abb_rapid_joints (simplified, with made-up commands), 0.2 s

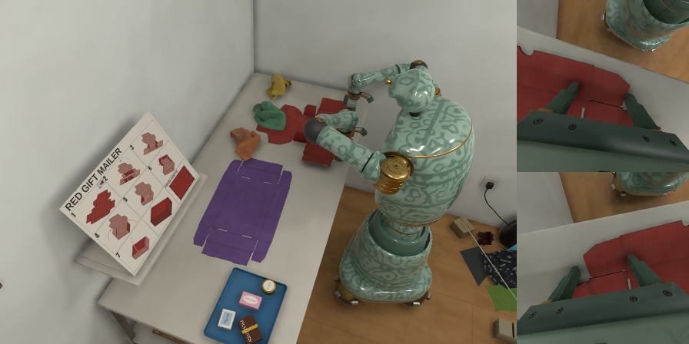R joints 76 72 -74 116 110 -99 60, 442 -347 16, -2 4 -100, -23 97 5, 86. L joints 112 -4 -113 103 112 -74 140, 376 -80 17, 0 -5 -100, -25 97 -5, 85. Torso joints 217. Base. Camera 34 1212 1296, 35 -57 -74, -85 -52 0
T_ROB_R: MoveAbsJ [75.6,72.1,-74.4,115.9,110.3,-99.2,60.2], v10, fine, tool0;
T_ROB_R: g_MoveTo 86.0;
T_ROB_L: MoveAbsJ [111.6,-4.2,-113.2,102.7,112.3,-73.7,140.2], v10, fine, tool0;
T_ROB_L: g_MoveTo 85.4;
Set_torso [217.3];
Set_base [0.0,0.0,0.0];

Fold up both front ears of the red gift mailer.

T_ROB_R: MoveAbsJ [74.9,71.2,-74.9,116.6,108.6,-98.6,61.5], v50, fine, tool0;
T_ROB_L: MoveAbsJ [110.6,-6.1,-113.6,100.2,112.1,-73.7,139.8], v50, fine, tool0;
Set_base [0.1,0.0,0.0];
